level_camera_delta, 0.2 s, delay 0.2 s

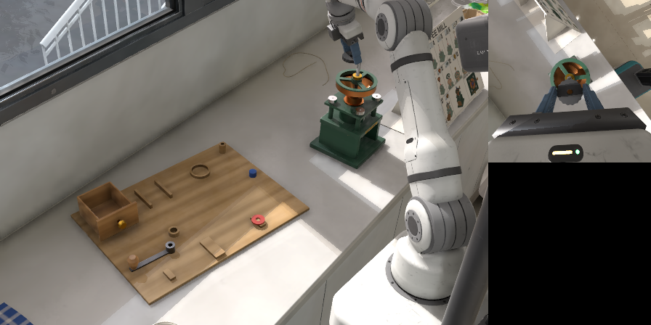R 313 905 1577, 33 94 12, 33 0 -94, 51. Base. Camera 1233, 1 64 77, 100 -2 0

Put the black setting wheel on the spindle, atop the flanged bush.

R511502503500500500490 B500500500
